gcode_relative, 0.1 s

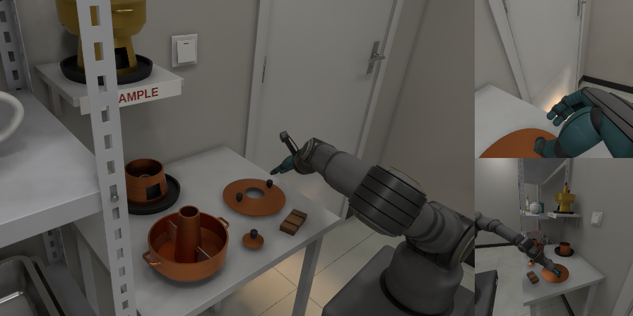R 494 -48 881, 69 19 -70, 11 -98 -16, 32, tips 12 17 104, 18 62 106, 4 62 105. Base. Camera -37 712 1427, 58 -65 -49, -71 -70 7

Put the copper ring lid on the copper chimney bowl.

G91 G1 X0.0 Y0.0 Z0.0 A0.0 B0.0 C0.0 S31.9
